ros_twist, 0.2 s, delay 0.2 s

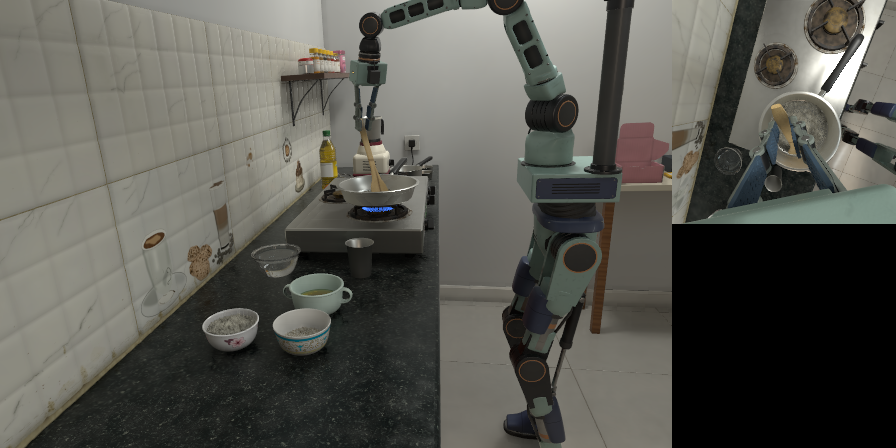R 573 42 367, 16 -14 -98, -83 -55 -5, 20. Base. Camera 333 1489 501, 22 -93 -29, -97 -21 -6

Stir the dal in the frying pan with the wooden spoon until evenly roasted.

twist: {linear: {x: -0.009, y: -0.121, z: 0.048}, angular: {x: -0.44, y: 0.01, z: -0.14}}
gripper: {position: 0.000}
cmd_vel: {linear: {x: 0.000, y: 0.000}, angular: {z: 0.00}}
